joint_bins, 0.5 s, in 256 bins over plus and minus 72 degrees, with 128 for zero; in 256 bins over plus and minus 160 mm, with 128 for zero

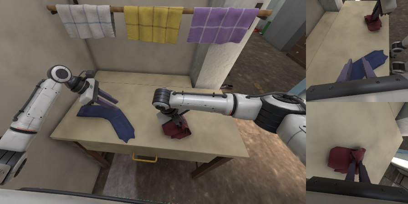R joints 74 12 -97 89 57 -103 -127, 471 -106 824, 21 -42 -88, 39 -79 47, 12. L joints 28 38 -13 94 72 -92 -50, 509 240 880, 19 -53 -83, -94 -33 0, 38. Torso joints 373. Base. Head 6 49. Camera 148 8 1340, 66 7 -75, 10 -100 0

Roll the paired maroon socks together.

126 118 119 123 121 124 131 13 128 128 128 128 128 128 128 76 128 128 128 128 128 128
